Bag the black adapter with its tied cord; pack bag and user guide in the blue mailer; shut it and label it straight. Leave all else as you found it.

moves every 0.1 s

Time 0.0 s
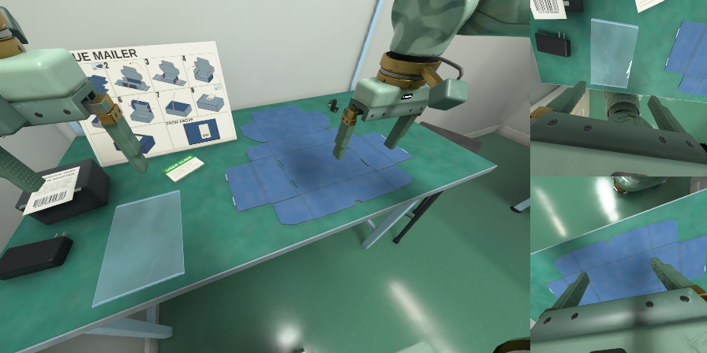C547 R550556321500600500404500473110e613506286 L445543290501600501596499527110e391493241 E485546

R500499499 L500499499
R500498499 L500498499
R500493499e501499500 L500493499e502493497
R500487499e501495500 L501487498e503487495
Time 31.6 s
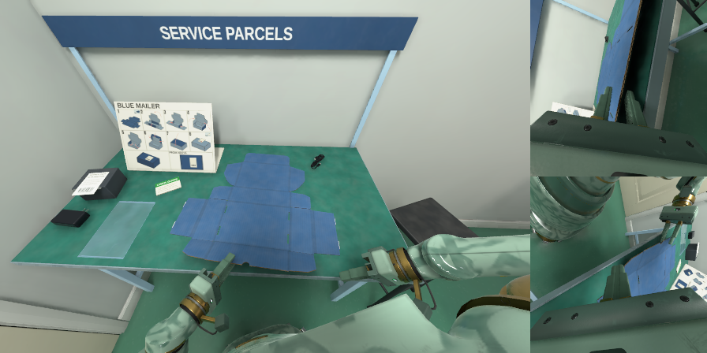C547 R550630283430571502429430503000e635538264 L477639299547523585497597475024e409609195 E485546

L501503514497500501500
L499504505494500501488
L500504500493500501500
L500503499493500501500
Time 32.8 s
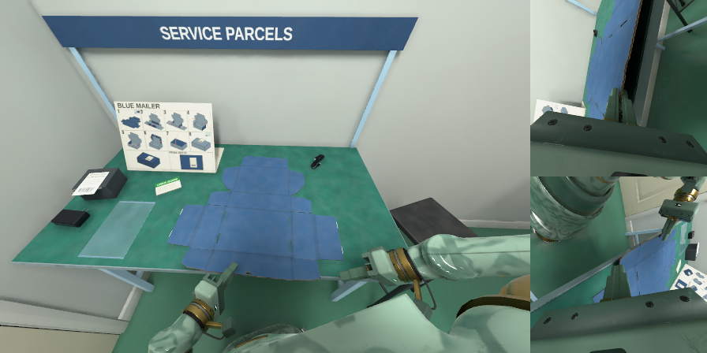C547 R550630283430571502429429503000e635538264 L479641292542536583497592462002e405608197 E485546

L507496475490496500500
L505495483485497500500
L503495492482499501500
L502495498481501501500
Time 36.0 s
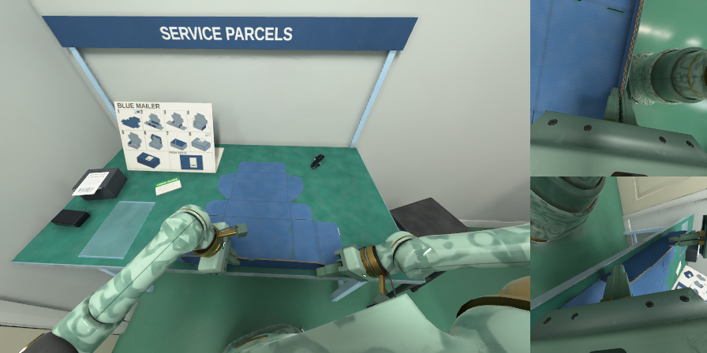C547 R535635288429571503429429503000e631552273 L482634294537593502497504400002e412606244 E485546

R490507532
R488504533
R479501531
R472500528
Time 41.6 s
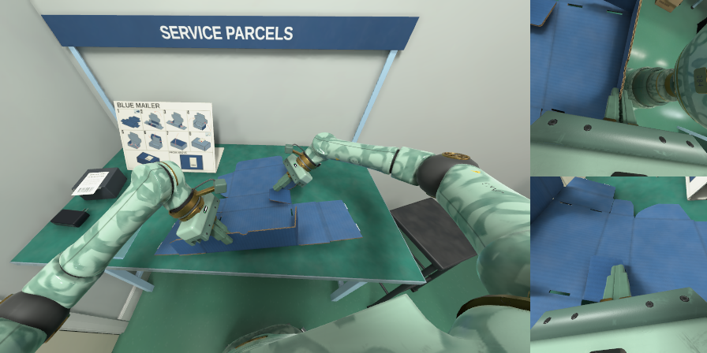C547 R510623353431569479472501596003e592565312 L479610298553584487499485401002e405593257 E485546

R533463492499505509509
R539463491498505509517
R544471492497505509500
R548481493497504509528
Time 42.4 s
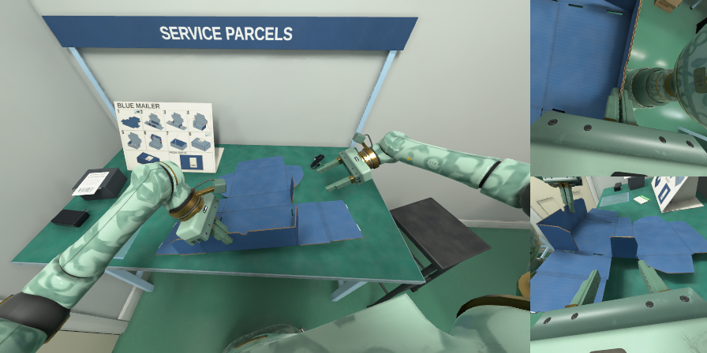C547 R549607348415551489487500599083e620558291 L479610299554583487498485401002e404593257 E485546

R552509496499506503500e513518472
R553512497499507502518e509520474
R550515497499508501500e506519477
R549518497500508501504e503519480
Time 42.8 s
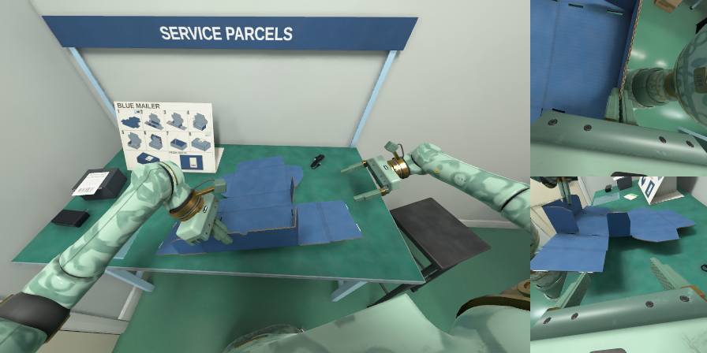C547 R571613346412548498497500600110e625566279 L479610299554583487498485401002e404593257 E485546

R536529497500507501500e495527485
R519543498500506501500e486538490
R506552498500506500500e478545493
R498554498500505500500e475541496
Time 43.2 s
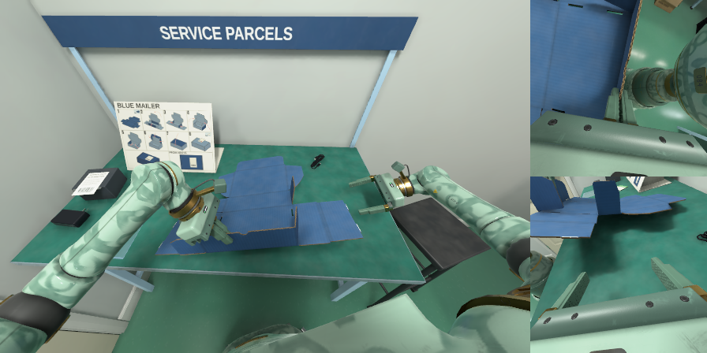C547 R579630345412547506507500600110e620580274 L479610299554583487498485401002e404593257 E485546

R484544499499501500500
R467530502500496501500
R454516505500492501500
R448507506500490500500
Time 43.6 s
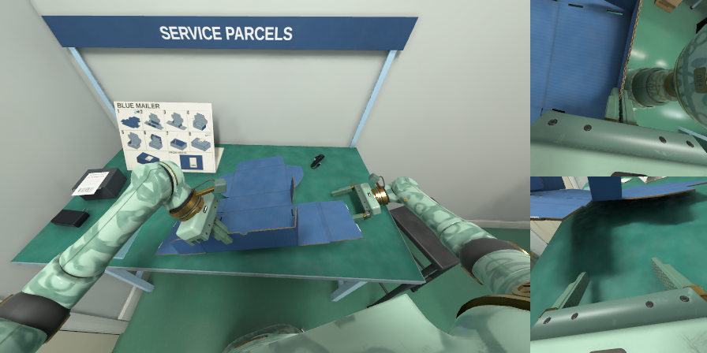C547 R565642347411545499500500600110e609590278 L479610299554583487498485401002e404593257 E485546

R447501506500489500500
R448500506500488500500
R462500505500491500500
R484499502
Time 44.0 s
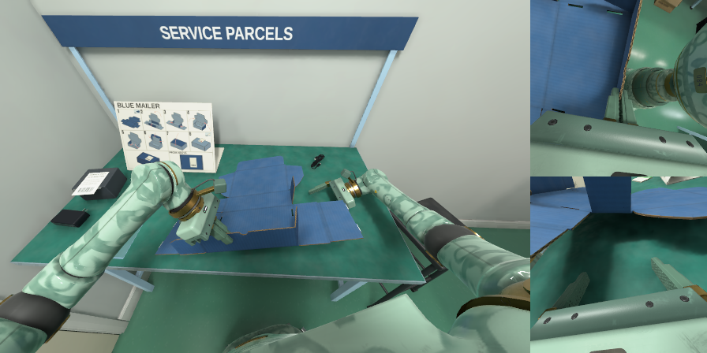C547 R547642349412545487485500599110e599593287 L479610299554583486498485401002e405593257 E485546

hold
R501499499
R499500500
R486501501500498500500
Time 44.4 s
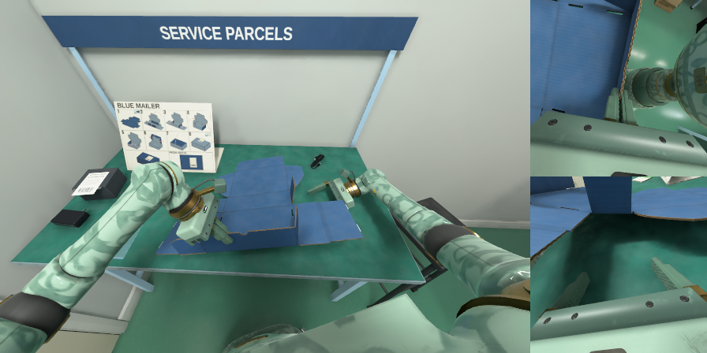C547 R546642349412545487486500599110e598593287 L479610299554583487498485401002e404593257 E485546

R467501502501494500500
R455500503501492500500
R453500502500492500500 L500500499
R469498500500495500500 L501509497503500501500
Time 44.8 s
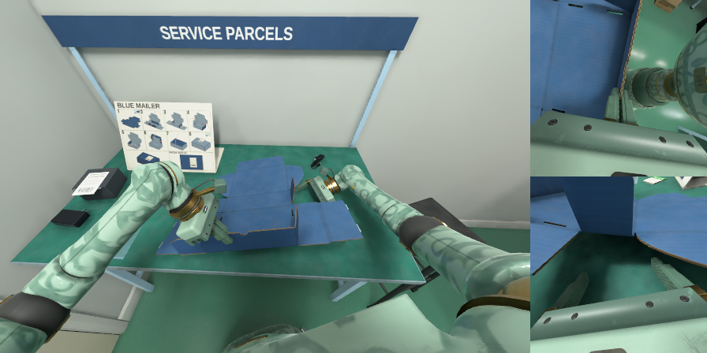C547 R528643350414545477475500597110e588595293 L479610298553584487498486401002e405593257 E485546

R489494498500498501500 L502521494509500503500
R502491497500500502500 L503528491512500505500
R505491498499500503500 L503529490513501506500e511524473
R503491498499500503500 L503529490513501507500
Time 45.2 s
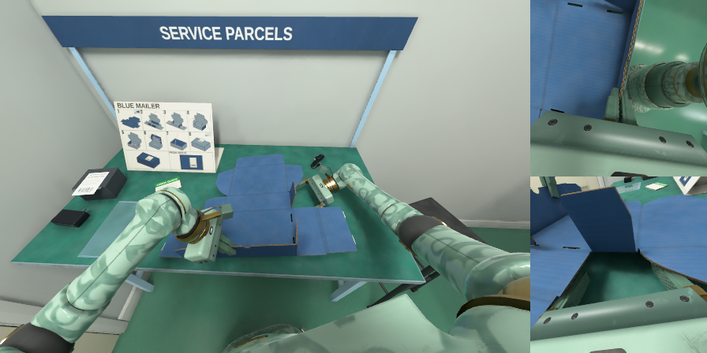C547 R528640349413542476474500597110e588594294 L480622295547588503499504400002e407601248 E485546

R502491497 L503530491513501507500
R501490496500500502500 L502529491512501507500
R501490497500500503500 L502529490512501507500
R499487495499501504500 L501521493508501506500
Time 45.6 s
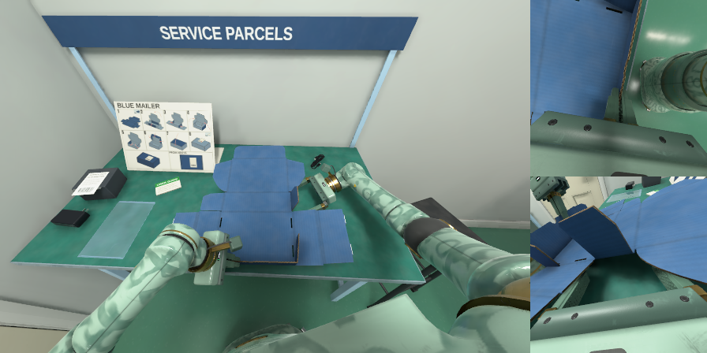C547 R528636347411539477474499597110e591594292 L482633292540589521499523403002e412610233 E485546

R498483492498501505497 L500510497502501504500
R497482489498502506500 L499504499497501502500
R495482487498503507492 L500505501495500503500
R494482485497503508500 L500506503493499504500
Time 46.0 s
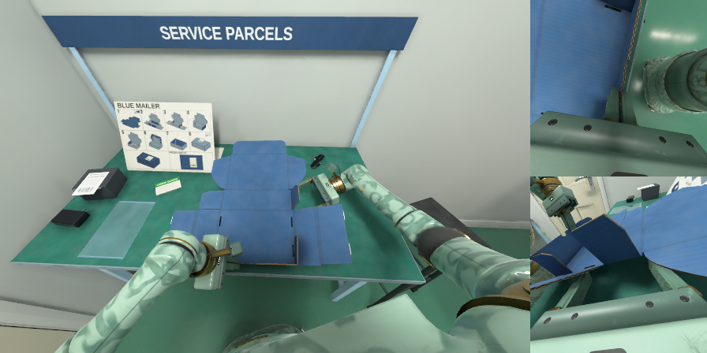C547 R528629343408532479477498597101e596595287 L481634292540589522499525403003e412610231 E485546

R495483485497504508490 L500506501490500504500
R496485484497504507500 L499503502488501502500
R496487482498504506488e509507477 L499503504487500502500e506494523
R497488481499504507500 L500504506485499502500
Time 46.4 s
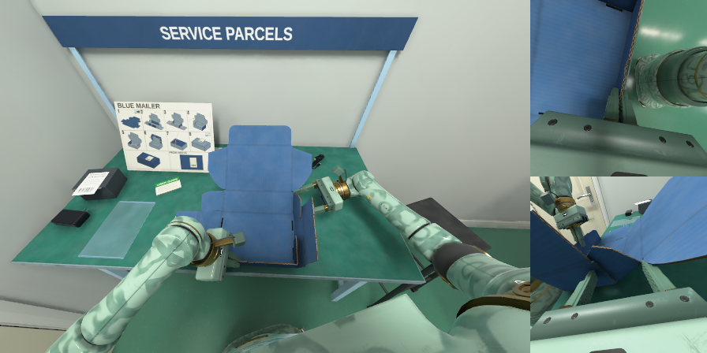C547 R527624337404523484484500599080e601597279 L482634293539592510497512401003e413609237 E485546

R497489480499503507481 L500504506485499502500
R497490481499502506500 L499504505489499502500
R497492481499502506500 L499504503493498502500
R493493486500503505497
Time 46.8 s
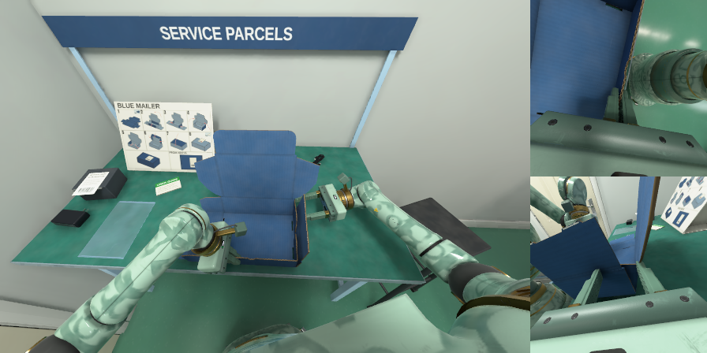C547 R526621329402516488488500599058e604599270 L482634294539592502496504400003e414607243 E485546

R487493492500504503500
R481495497500503503500
R477499498500500504500
R478504498
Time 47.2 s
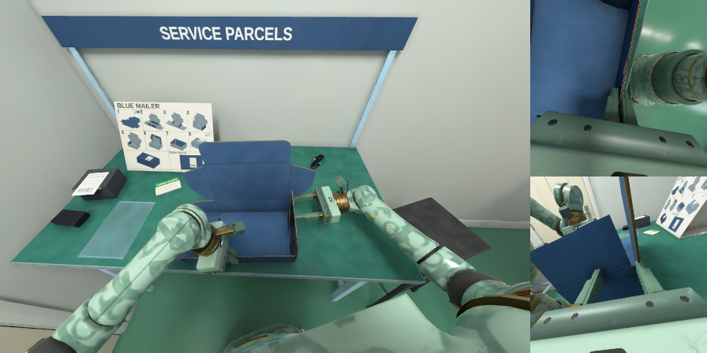C547 R521620329401512493493501600058e603602266 L480634295538593504500504400004e413607243 E485546

R478510496501498502500
R481510494
R483506493
hold
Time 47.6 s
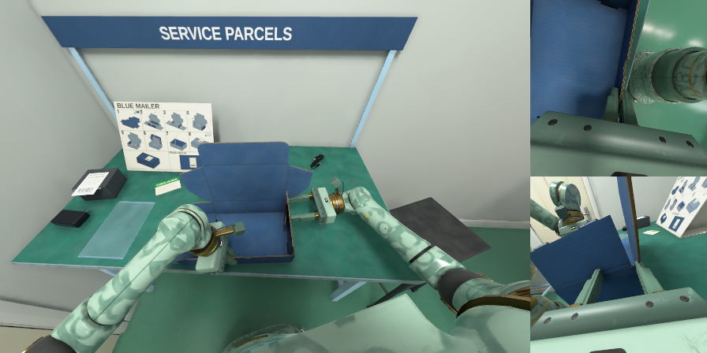C547 R519622330401511493493501600058e600603267 L479634294535594503501503400004e412606243 E485546

hold
R489503491
R493503492
R497503493
R499502494
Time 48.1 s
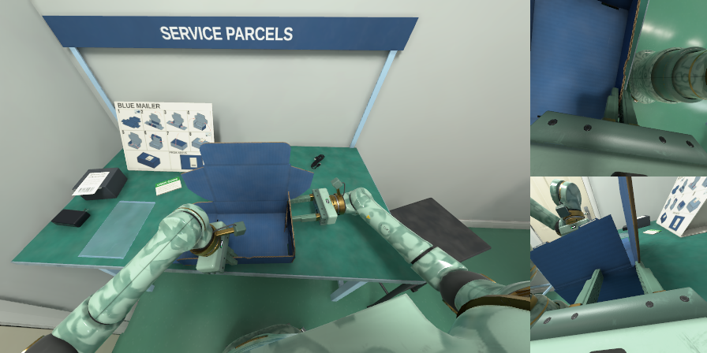C547 R520622330401511493493501600059e601603267 L480634294535594502500503400004e413606244 E485546

R501499495
R501498495
R499498496
hold
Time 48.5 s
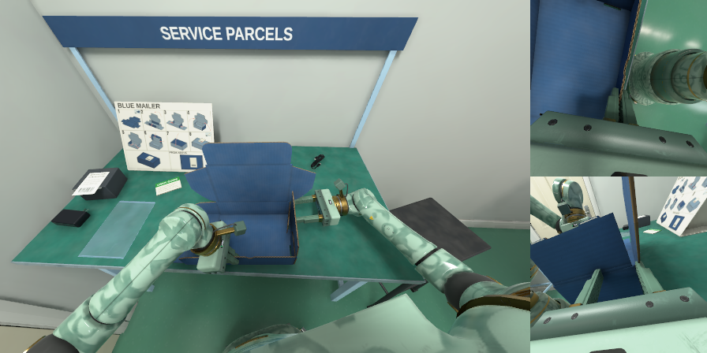C547 R522622329401512493493501600058e602602266 L481634294537593502499503400003e413607244 E485546

hold
R500507498501498500500
R503514498501498499500
R510517499501499497500
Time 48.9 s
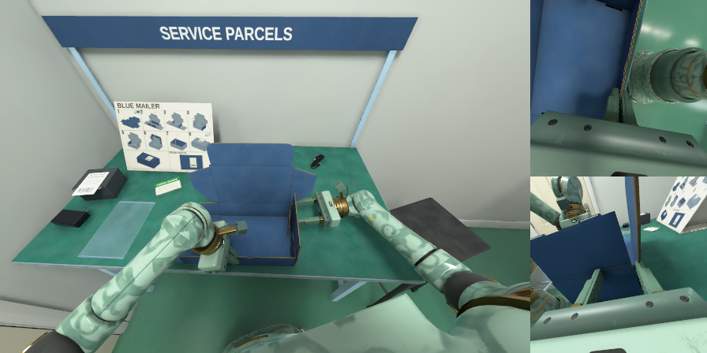C547 R523626329401513493493500600058e602603266 L481634294535594500498501400002e413606244 E485546

R517515501501499495500
R524512502501500493503
R528510504501501493510
R529510507501501493500e509493501
